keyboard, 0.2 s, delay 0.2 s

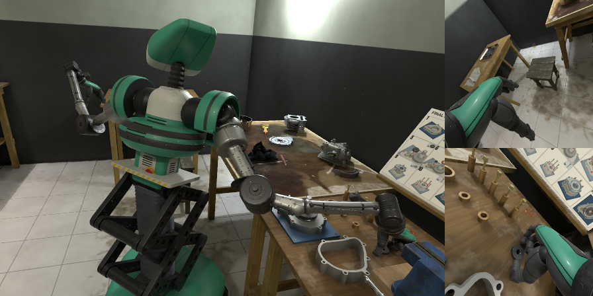R 520 582 640, 0 100 0, 86 0 52, 24, tips 16 20 107, 16 74 107, 6 44 74, -10 40 66, -21 39 59. L -676 413 1496, 0 100 0, -50 0 -86, 96, tips 15 12 123, 21 -106 124, 4 -106 125, -13 -107 122, -28 -104 102. Base. Camera 581, 2 39 92, 100 -6 0

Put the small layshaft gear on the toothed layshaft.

R> f3 x1
